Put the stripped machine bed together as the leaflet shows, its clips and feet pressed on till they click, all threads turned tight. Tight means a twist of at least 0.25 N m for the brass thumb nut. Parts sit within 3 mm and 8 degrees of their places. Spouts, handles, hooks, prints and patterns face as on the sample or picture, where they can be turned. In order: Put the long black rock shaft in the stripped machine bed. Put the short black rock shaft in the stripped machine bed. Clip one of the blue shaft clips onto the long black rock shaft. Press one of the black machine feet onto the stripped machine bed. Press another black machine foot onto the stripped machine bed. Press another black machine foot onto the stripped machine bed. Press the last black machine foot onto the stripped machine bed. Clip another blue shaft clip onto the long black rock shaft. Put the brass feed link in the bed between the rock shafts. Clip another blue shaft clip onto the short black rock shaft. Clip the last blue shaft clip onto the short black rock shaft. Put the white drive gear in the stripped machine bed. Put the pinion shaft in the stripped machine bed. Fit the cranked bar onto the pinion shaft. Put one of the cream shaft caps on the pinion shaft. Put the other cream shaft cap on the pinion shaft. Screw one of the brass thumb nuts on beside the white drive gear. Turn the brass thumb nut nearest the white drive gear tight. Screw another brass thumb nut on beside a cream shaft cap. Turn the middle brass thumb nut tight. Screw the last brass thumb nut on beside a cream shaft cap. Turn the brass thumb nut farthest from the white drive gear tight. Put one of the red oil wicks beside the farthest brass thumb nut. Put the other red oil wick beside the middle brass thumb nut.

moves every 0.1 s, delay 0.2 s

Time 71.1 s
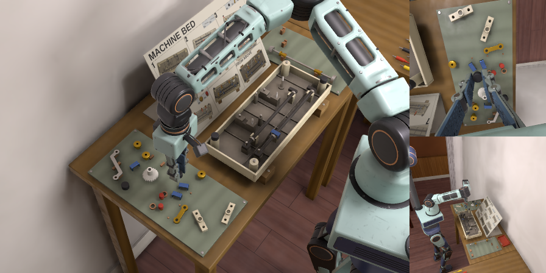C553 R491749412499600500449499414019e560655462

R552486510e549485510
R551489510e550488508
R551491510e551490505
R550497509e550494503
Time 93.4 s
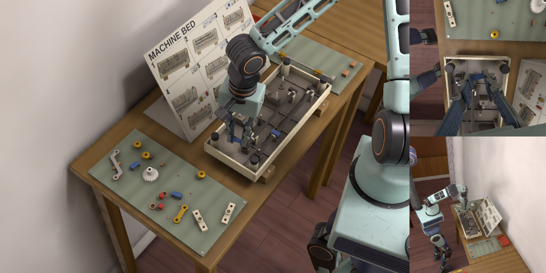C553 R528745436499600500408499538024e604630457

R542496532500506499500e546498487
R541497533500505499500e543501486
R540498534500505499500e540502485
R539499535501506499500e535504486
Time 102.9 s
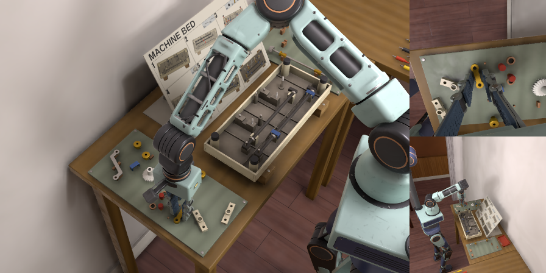C553 R487772394500600499413500549022e539651444

R500502500500500500478
hold
hold
hold
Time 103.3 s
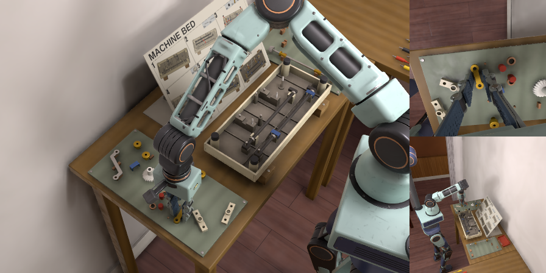C553 R487772394500600499413500549020e539651444

hold
hold
hold
hold
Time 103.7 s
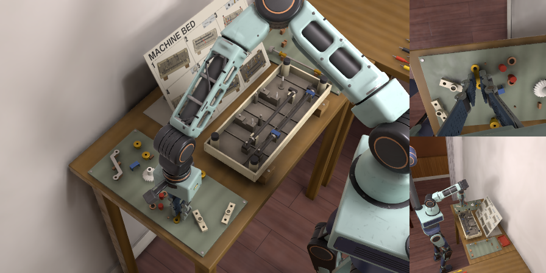C553 R487772394500600499413500549010e539651444

R500498501
R500492501500499500500
R503483502500495500500e509492504
R507477505501488500500e515489507
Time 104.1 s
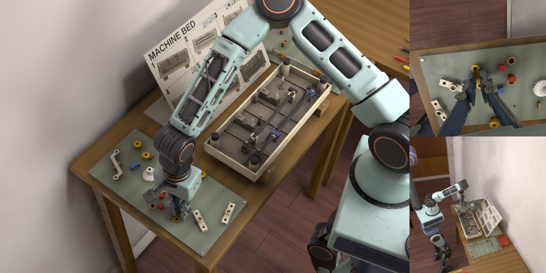C553 R487770395500600499412500548010e540650444

R512475510500484500500e520487510
R516477513500482500500e524487512
R519480516500482500500e526488512
R521483517500482499500e527490513
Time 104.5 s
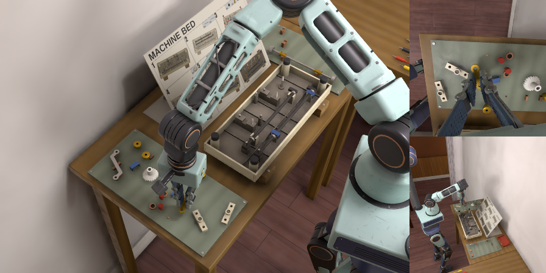C553 R491760399499600500404499528010e548645448

R521485517500483499500e527492512
R522486518500483499500e529493512
R523487519500482499500e531493512
R523488519500482499500e531494511
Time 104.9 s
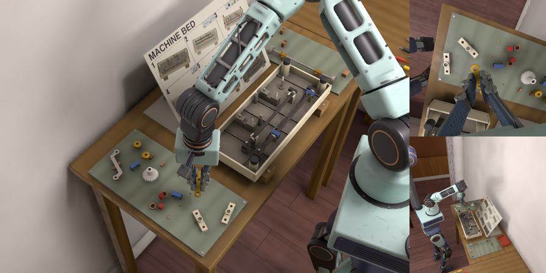C553 R501753406499600500400499501010e561640454

R523489519501482500500e532496511
R523489519501483500500
R523490519500483499500
R523492519500482499500
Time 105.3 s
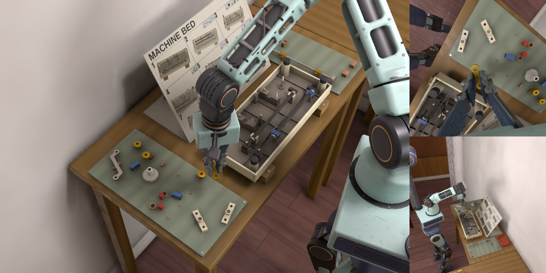C553 R510749414499600500403499478010e572639458

R524493520500482499500e535502508
R524493520500482499500e535505508
R524495519500483500500e534505506
R524498519500483500500e534505504
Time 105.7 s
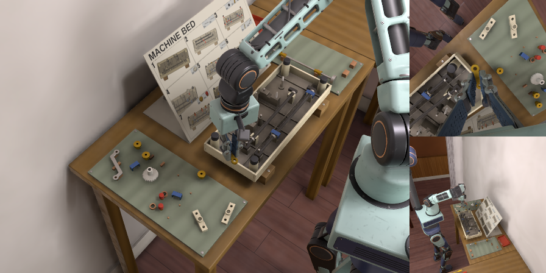C553 R521744423500600499414499449010e591639463

R524502519501482499500e532508505
R522508519501482499500
R516512514500485499500
R509513507500490500500
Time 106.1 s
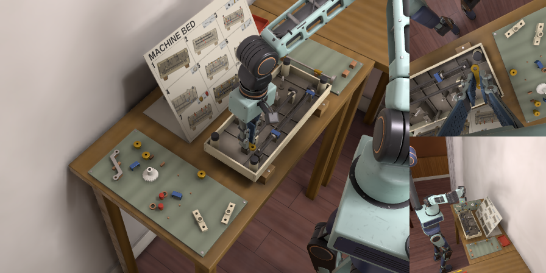C553 R531745432499600500431499428010e606642465

R503511502500494500500
R501507500
R500503500
hold
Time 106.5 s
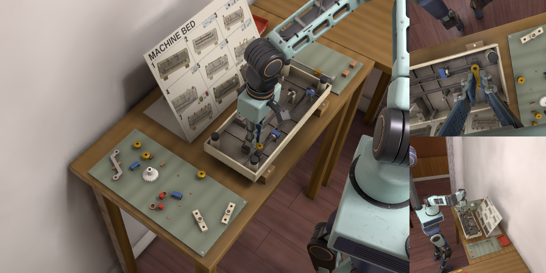C553 R534750434500600499439499421010e608645466

hold
R500502500
R500503501
R500504500
R500504500
